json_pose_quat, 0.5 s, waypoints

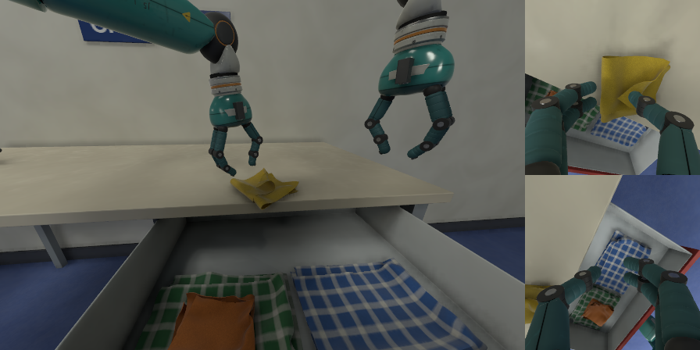R 477 -285 925, -2 -9 -100, -85 -52 7, 29, tips 0 -24 145, 12 22 146, -12 22 146. L 586 1 871, 8 -13 -99, 50 -85 15, 42, tips 0 30 145, 12 -29 147, -12 -29 147. Base. Head -6 20. Camera 193 -9 986, 93 -9 -34, -10 -99 0
{"right": {"position": [0.477, -0.285, 0.925], "rotation": [0.046, 0.871, -0.489, 0.015], "gripper": 0.029, "thumb": [0.000, -0.024, 0.145], "index": [0.012, 0.022, 0.146], "middle": [-0.012, 0.022, 0.146]}, "left": {"position": [0.586, 0.001, 0.871], "rotation": [0.075, 0.962, 0.262, 0.021], "gripper": 0.042, "thumb": [0.000, 0.030, 0.145], "index": [0.012, -0.029, 0.147], "middle": [-0.012, -0.029, 0.147]}, "base": [0.000, 0.000, 0.000], "head": [-0.101, 0.351]}

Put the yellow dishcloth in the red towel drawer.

{"right": {"thumb": [0.000, -0.024, 0.146], "middle": [-0.012, 0.023, 0.147]}, "left": {"position": [0.584, 0.000, 0.821], "rotation": [0.076, 0.966, 0.247, 0.023], "gripper": 0.041, "index": [0.012, -0.029, 0.146]}, "head": [-0.102, 0.352]}
